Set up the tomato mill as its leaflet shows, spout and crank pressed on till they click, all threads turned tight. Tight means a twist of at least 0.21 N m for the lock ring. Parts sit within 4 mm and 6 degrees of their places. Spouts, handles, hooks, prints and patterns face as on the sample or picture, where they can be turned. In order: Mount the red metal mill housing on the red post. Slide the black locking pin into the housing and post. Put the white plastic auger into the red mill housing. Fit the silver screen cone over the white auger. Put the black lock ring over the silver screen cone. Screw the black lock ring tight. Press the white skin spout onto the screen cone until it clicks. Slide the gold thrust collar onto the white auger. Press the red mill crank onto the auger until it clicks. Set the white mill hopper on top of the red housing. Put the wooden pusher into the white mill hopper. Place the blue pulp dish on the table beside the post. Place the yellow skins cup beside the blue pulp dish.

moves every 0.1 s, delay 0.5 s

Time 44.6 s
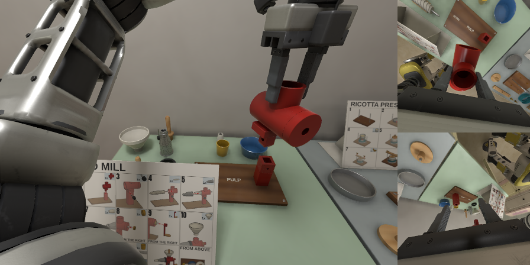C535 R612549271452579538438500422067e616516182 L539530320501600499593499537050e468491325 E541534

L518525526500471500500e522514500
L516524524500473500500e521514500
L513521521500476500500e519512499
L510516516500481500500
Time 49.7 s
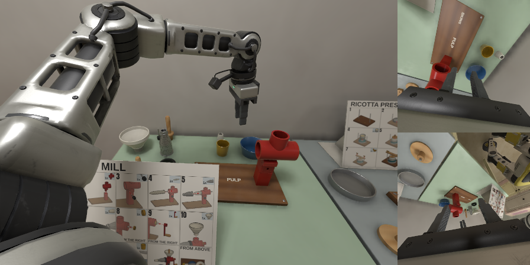C535 R612549271452579538438500422067e616516182 L530566366512599506485496599032e458506334 E541534

L461507533502492496500
L460509531502492495500
L458512529502491495500
L457516526502491496500
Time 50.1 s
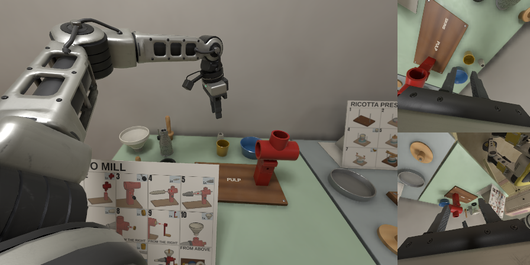C535 R612549271452579538438500422067e616516182 L512568381518598511472495596032e443512335 E541534

L457518522502492496500
L457521519502493496500
L457523517502493495500
L457525515502492495500
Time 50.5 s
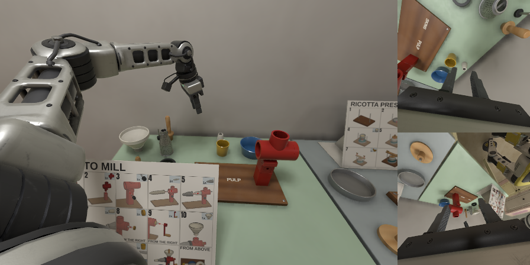C535 R612549271452579538438500422067e616516182 L495571395523596516460495592032e433518333 E541534

L458526513502492496500
L459527511502492496500
L460529510502492495500
L464529510502491495500
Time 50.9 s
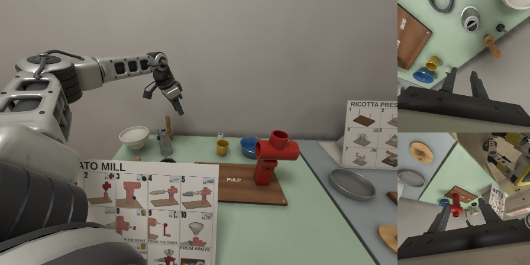C535 R612549271452579538438500422067e616516182 L475579405527594522449495586032e424525330 E541534

L470527509503490495500
L481523508502492496500
L493519508501495497500
L501514506501497499500
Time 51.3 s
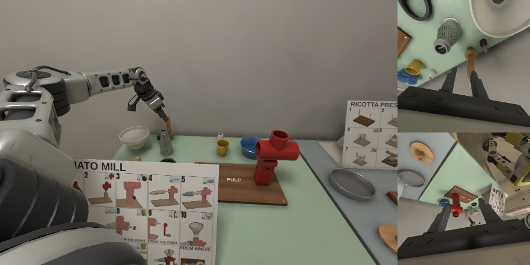C535 R612549271452579538438500422067e616516182 L456590410531591528438497579032e417531327 E541534

L502507503
L500502501
L500501500500500499500
hold
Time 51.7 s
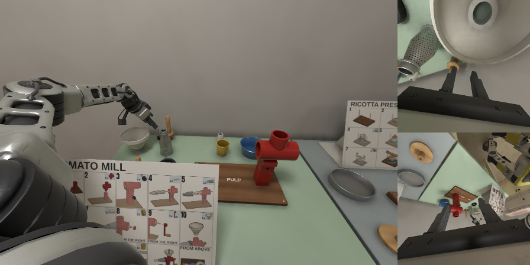C535 R613549271452579538438500422067e616516182 L443602414534587535428499570032e416535326 E541534

L500500500500500500500
L500499500
hold
hold
